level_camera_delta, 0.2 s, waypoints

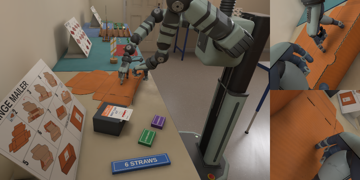R -45 507 993, -2 100 -1, -38 -2 -93, 59, tips 11 -11 102, 13 85 105, 5 36 62, -8 33 56. L 43 438 891, -12 99 6, 88 13 -46, 30, tips 13 -10 91, 13 -68 91, 5 -37 63, -9 -34 55. Base. Camera 1318, 2 50 87, 100 -4 0

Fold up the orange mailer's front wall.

R505513502500501498485t506505501i501490502m500500501r500500500 L499501500500500500500t500500500m500500500r500500499 B500500500
